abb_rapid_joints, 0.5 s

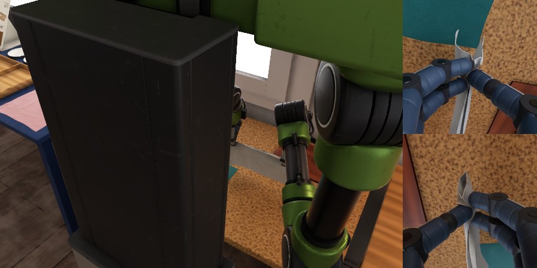R joints -32 0 114 -22 -75 -151, 477 -28 149, 7 0 -100, -100 -1 -7, 0, tips 0 -6 143, 12 7 145, -12 7 146. L joints -10 -8 122 -11 -71 -164, 475 177 149, 7 0 -100, 99 11 7, 0, tips 0 7 143, 12 -7 145, -12 -9 146. Torso joints 677. Base. Camera -347 -257 863, 66 45 -60, 56 -83 0
T_ROB_R: MoveAbsJ [-31.8,-0.4,114.3,-21.8,-75.4,-150.6], vmax, fine, tool0;
T_ROB_R: g_MoveTo 0.0;
T_ROB_R: Set_thumb [0.0,-6.1,143.4];
T_ROB_R: Set_index [11.5,7.2,145.1];
T_ROB_R: Set_middle [-11.5,7.1,145.6];
T_ROB_L: MoveAbsJ [-9.6,-8.3,122.3,-11.2,-71.3,-164.4], vmax, fine, tool0;
T_ROB_L: g_MoveTo 0.0;
T_ROB_L: Set_thumb [0.0,6.9,143.0];
T_ROB_L: Set_index [11.5,-7.1,144.5];
T_ROB_L: Set_middle [-11.5,-8.9,145.6];
Set_torso [677.0];
Set_base [0.0,0.0,0.0];

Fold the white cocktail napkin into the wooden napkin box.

T_ROB_R: MoveAbsJ [-32.0,-0.1,114.0,-22.0,-75.5,-150.4], vmax, fine, tool0;
T_ROB_R: Set_thumb [0.0,-1.6,141.5];
T_ROB_R: Set_index [11.5,3.7,144.0];
T_ROB_R: Set_middle [-11.5,2.1,143.3];
T_ROB_L: MoveAbsJ [-9.1,-8.3,122.3,-10.8,-71.2,-164.8], vmax, fine, tool0;
T_ROB_L: g_MoveTo 0.6;
T_ROB_L: Set_thumb [0.0,2.4,141.2];
T_ROB_L: Set_index [11.5,-4.5,143.6];
T_ROB_L: Set_middle [-11.5,-3.3,143.4];
Set_base [0.9,14.9,0.0];
